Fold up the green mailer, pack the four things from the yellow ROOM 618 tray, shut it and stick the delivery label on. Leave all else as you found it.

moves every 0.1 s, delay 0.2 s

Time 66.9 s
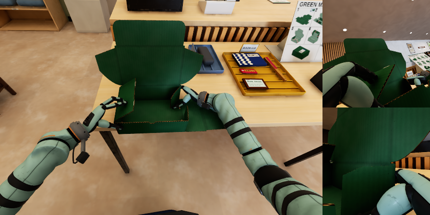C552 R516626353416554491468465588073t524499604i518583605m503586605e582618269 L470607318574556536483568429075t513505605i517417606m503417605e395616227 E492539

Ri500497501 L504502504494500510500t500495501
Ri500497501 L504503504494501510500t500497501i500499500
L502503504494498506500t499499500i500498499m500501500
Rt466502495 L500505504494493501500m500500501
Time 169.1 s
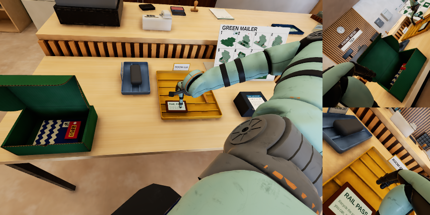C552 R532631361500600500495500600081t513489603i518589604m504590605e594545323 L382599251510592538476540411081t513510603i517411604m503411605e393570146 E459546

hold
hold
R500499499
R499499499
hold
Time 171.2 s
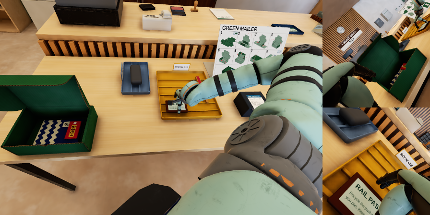C552 R532644360500600500494500600081t513489603i518589604m504590605e593556325 L382599251510592538476540411081t513510603i517411604m503411605e393570146 E459546

hold
Rt500509502i500493501m500497500
Rt500511502i500491501m500495500
Ri500492501m500495500
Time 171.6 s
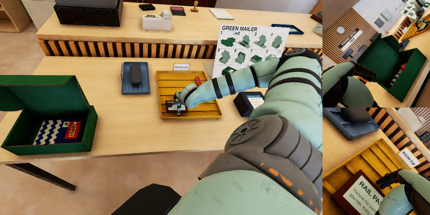C552 R532645360500600500494500600081t513489603i518589604m504590605e593557325 L382599251510592538476540411081t513510603i517411604m503411605e393570146 E459546

Rt500506500i500494500m500495500
Rt500499500i500499500m500495500
Rt500499500m500495500
Rm500495500
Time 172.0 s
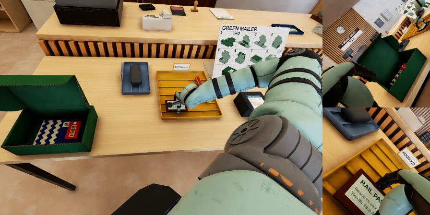C552 R532645360500600500494500600071t513498604i518580605m504583605e593557325 L382599251510592538476540411081t513510603i517411604m503411605e393570146 E459546

Rm500495500
Rt500502500i500497500m499500500
Rt500510501i500493501m500499500
Rt500517501i499489501m500496500
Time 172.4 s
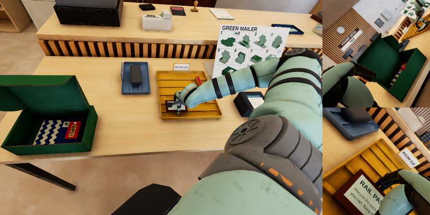C552 R532645360500600500494500600070t513497604i518579605m503579605e593557325 L382599251510592538476540411081t513510603i517411604m503411605e393570146 E459546

Rt500521501i499487501m500494500
Rt501519501m500493500
Rt501519500i500486500
Rm500493500
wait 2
R500486498
R499472496500499500500
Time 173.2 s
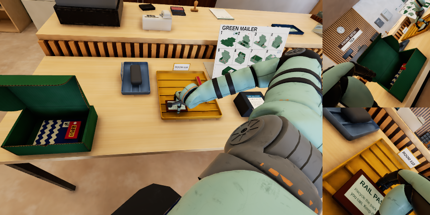C552 R532645360500600500494500600067t512499604i518578605m503579605e593557325 L382599251510592538476540411081t513510603i517411604m503411605e393570146 E459546

R493462490500497500500
R486456483500496500500
R477460478500495500500
R468470475500495500500e491502508
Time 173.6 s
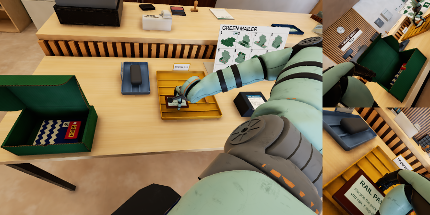C552 R530633357500600500492500600067t512499604i518578605m503579605e594550324 L382599251510592538476540411081t513510603i517411604m503411605e393570146 E459546

R460482474500495500500e482520518
R456492474500494500500
R455497474499493500500
R455497473499491500500
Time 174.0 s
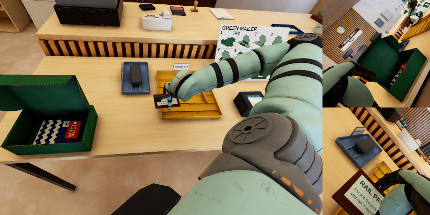C552 R512622346500600501483499598067t512499604i518578605m503579605e587554330 L382599251510592538476540411081t513510603i517411604m503411605e393570146 E459546

R456496470500490500500
R457497468500491501500
R458497467500491501500
R459497467500491500500
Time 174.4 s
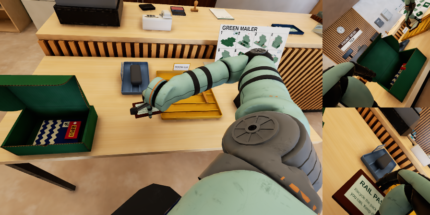C552 R494621335500600500471500596067t512499604i518578605m503579605e574565336 L382599251510592538476540411081t513510603i517411604m503411605e393570146 E459546

R459498467500494500500
R459498467500497501500
R459498467500500501500
R459498468500503500500
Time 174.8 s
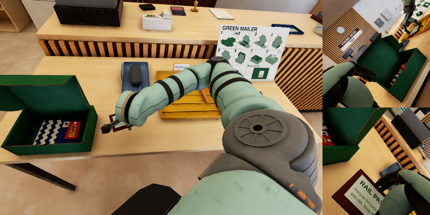C552 R473620319500600501461500592067t512499604i518578605m503579605e544577340 L382599251510592538476540411081t513510603i517411604m503411605e393570146 E459546

R457498471500505500500e436491489
R455498475499506501500e439482485
R452498485499507501500e448486482
R450499494500507501500e457497478
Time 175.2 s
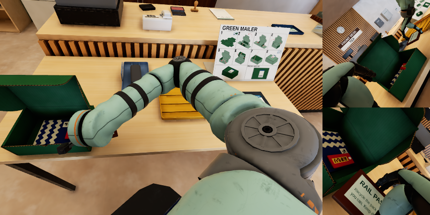C552 R456621308501600501466500594067t512499604i518578605m503579605e522576337 L382600251510592538476540411081t513510603i517411604m503411605e394570146 E459546

R450500502500508501500e464505476
R450499508499508501500
R451499513499507502500
R453499519500506502500
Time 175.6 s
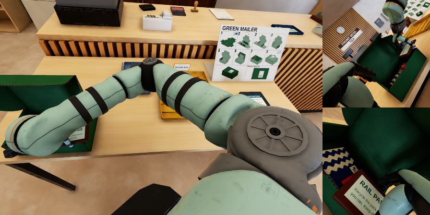C552 R433621306501600501477500597067t512499604i518578605m503579605e501573328 L382600251510592538476540411081t513510603i517411604m503411605e394570146 E459546

R455498524500506502500
R458499526501506502500
R468510522501504502500
R479523516500502502500
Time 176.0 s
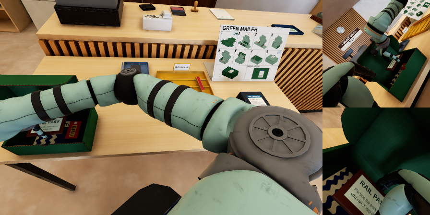C552 R412621314502600499488501599067t512499604i518578605m503578605e488573316 L382599251510592538476540411081t513510603i517411604m503411605e394570146 E459546

R491536510
R499543505e495515481
R502536502e496510485
R503523502e496505489
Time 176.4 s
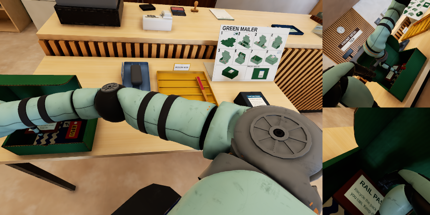C552 R404634320501600499491501600067t512499604i518578605m503578605e480575303 L383600251510592538476540411081t513510603i517411604m503411605e394570146 E459546

R503511502e498502494
Re499501497
hold
hold
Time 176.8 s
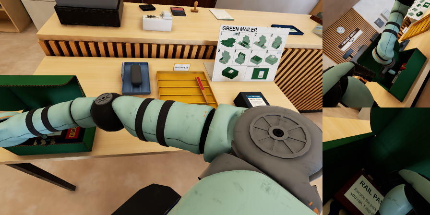C552 R404643320500600500491500600067t512499604i518578605m503578605e478578299 L382600251510592538476540411081t513510603i517411604m503411605e394570146 E459546

R502499500
Rt501515501i499491501m501495500
Rt500505500i500497500m500498500
Rt500499500i500501500m500501500
Rt500499500i500501500m500501500
Rt500499500i500502500m500503500
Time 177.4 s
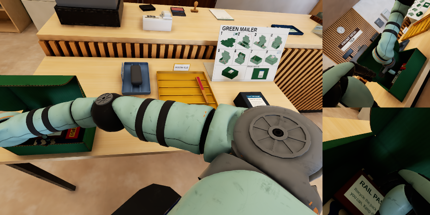C552 R403643320500600500491500600068t513498604i518578605m503578605e478578299 L382600251510592538476540411081t513510603i517411604m503411605e394570146 E459546

Rt500499500i500502500m500503500
Rt500496500i500506500m500507500
Rt500494499m500510500
Rt500497500i500505500m500510500
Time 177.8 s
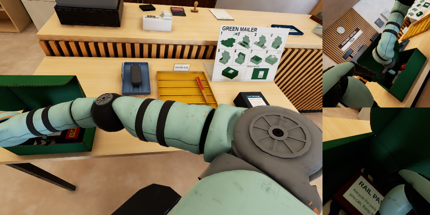C552 R403643320500600500491500600073t512495604i518581605m503580605e478578299 L382600251510592538476540411081t513510603i517411604m503411605e394570146 E459546

Rm500507500
Rm500504500
hold
Rm500498500
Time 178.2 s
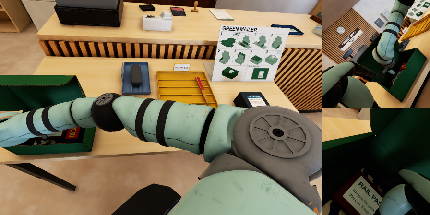C552 R403643320500600500491500600081t512491604i518587605m503590605e478578299 L382600251510592538476540411081t513510603i517411604m503411605e394570146 E459546

Rm500496500
hold
Rm500497500
Rm500497500
hold
Rm500497501
R503498499
R504498499
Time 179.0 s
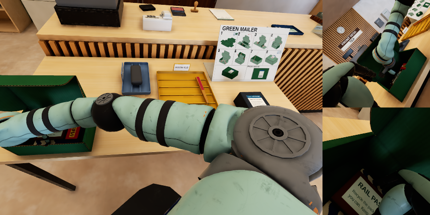C552 R403643320500600500491500600081t512491604i518586605m503588605e478578299 L382600251510592538476540411081t513510603i517411604m503411605e394570146 E459546

hold
hold
Rm500499500
hold
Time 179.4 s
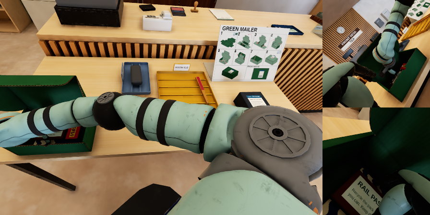C552 R404643320500600500490500600081t512491604i518586605m503587606e479578300 L382600251510592538476540411081t513510603i517411604m503411605e394570146 E459546

R502486500
R503463498
R503460498m500501500
R503479498e502502503
Re502517494
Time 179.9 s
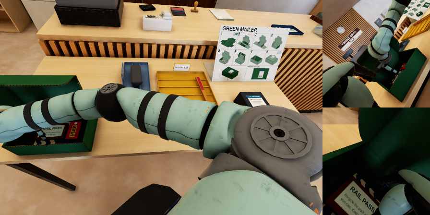C552 R404632320500600500491500600081t512491604i518586605m503587605e480574305 L382600251510592538476540411081t513510603i517411604m503411605e394570146 E459546

Re502520491
R503498500t500504501i499500500m500499500e502518491
R514488493501498500500t500509501i500494500m500493500e512517507
R528476484501494500500t500513501i500490500m500489500
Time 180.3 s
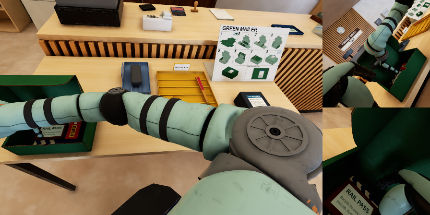C552 R404631319500600500491501600081t512491604i518586605m503588605e482579304 L382600251510592538476540411081t513510603i517411604m503411605e394570146 E459546

R540477478500491500500t500511500i500490500m500489500
R548485477500489500500t500509500i500490500m500488500e533524522
R552491479500488499500t500509500i500490500m500488500e535514526
R554495482500487498500t500501500i500500499m500499500e537510525
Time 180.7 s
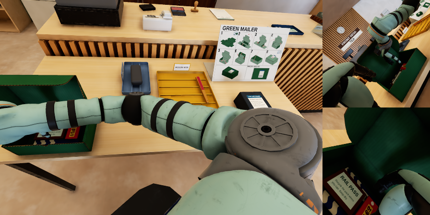C552 R417623312499600500480500598058t513505605i518575606m503576605e491589311 L383599251510592538476540411081t513510603i517411604m503411605e394570146 E459546

R555497488500485498500t501507499i500497499m500499499e541516520
R556498494499485498500t500500499i500496500m500496500e545517517
R556498502499486498500t500503500m500495500e551513518
R555498510500486498500t500504500i500497500m500498500
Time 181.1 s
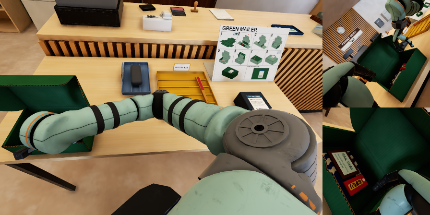C552 R440621306498600501460498592045t513512605i518569605m503570605e509596321 L382600251510592538476540411081t513510603i517411604m503411605e394570146 E459546

R553500519500487498500t500501500i500499500m500499500
R550501526499489498500t500501500
R548501531499490499500t500499500
R546500533500490499500
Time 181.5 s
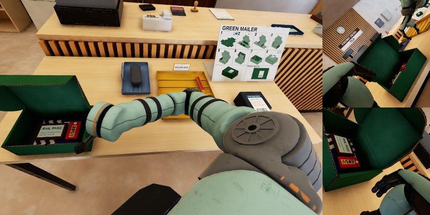C552 R463620311499600500442499582039t513514605i518565605m504566605e534600329 L382600251510592538476540411081t513510603i517411604m503411605e394570146 E459546

R545499533500489499500
R545499533500488499500
R545500533500487500500
R545500533500487500500
